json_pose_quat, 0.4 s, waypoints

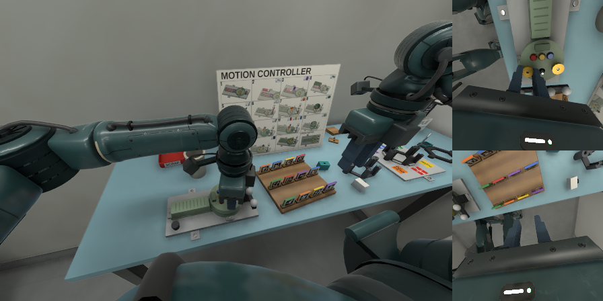R 251 -369 174, -1 -1 -100, -10 -99 1, 28. L 310 -111 68, 0 0 -100, 91 -42 0, 20. Base. Head -19 40. Camera 110 -27 413, 72 -25 -64, -32 -95 0
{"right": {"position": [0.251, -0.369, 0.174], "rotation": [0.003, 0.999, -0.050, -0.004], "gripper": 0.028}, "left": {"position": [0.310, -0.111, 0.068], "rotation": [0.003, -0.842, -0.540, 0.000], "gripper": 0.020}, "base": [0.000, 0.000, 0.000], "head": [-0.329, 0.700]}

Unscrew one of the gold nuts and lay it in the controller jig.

{"left": {"rotation": [0.003, -0.849, -0.529, 0.000], "gripper": 0.035}}
